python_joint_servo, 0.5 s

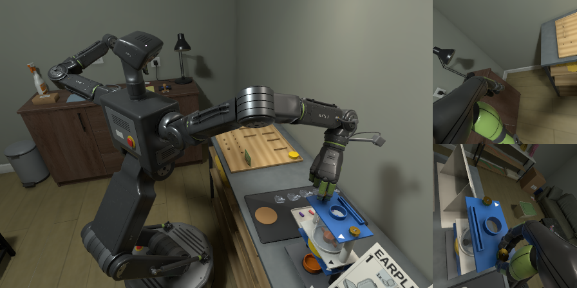R joints 1 124 -33 81 110 -100 143, 198 -660 274, 1 3 -100, -98 -21 -1, 18, tips 14 30 124, 24 63 125, 5 64 126, -10 43 56, -22 42 51. L joints 62 115 -35 112 109 -75 7, 313 482 385, 0 0 -100, -100 0 0, 96, tips 15 12 123, 21 -106 124, 4 -106 125, -13 -107 122, -28 -104 102. Torso joints 394. Base. Camera -415 -793 815, 61 57 -55, 67 -74 -3
right.servo_j([0.023, 2.161, -0.573, 1.422, 1.914, -1.740, 2.491])
right.gripper.move(0.018)
right.move_thumb(0.014, 0.030, 0.124)
right.move_index(0.024, 0.063, 0.125)
right.move_middle(0.005, 0.064, 0.126)
right.move_ring(-0.010, 0.043, 0.056)
right.move_little(-0.022, 0.042, 0.051)
left.servo_j([1.080, 2.006, -0.611, 1.950, 1.896, -1.308, 0.116])
left.gripper.move(0.096)
left.move_thumb(0.015, 0.012, 0.123)
left.move_index(0.021, -0.106, 0.124)
left.move_middle(0.004, -0.106, 0.125)
left.move_ring(-0.013, -0.107, 0.122)
left.move_little(-0.028, -0.104, 0.102)
torso.move(0.394)
base.move(0.000, 0.000, 0.000)

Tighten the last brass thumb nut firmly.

right.servo_j([0.290, 2.253, -0.750, 1.739, 1.649, -1.465, 2.113])
right.gripper.move(0.032)
right.move_thumb(0.015, 0.022, 0.124)
right.move_index(0.024, 0.069, 0.126)
right.move_middle(0.006, 0.071, 0.126)
right.move_ring(-0.010, 0.040, 0.064)
right.move_little(-0.021, 0.040, 0.057)
